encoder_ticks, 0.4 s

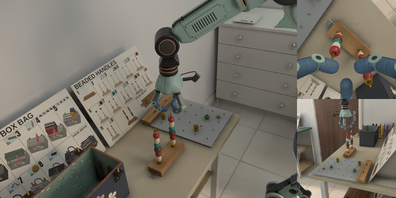R joints -19 24 88 -3 60 -68, 494 166 1025, 0 0 -100, 4 100 0, 24, tips 0 -20 132, 18 10 132, -17 10 132. Torso joints 271. Base. Camera 231 906 1610, 35 -75 -56, -93 -36 -10
1836,2318,3052,2015,2732,1276,24,0,-20,132,18,10,132,-17,10,132,271,0,0,2048

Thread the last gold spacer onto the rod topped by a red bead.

1930,2258,3225,2026,2621,1083,25,0,-20,132,17,9,133,-17,10,132,270,0,0,2048
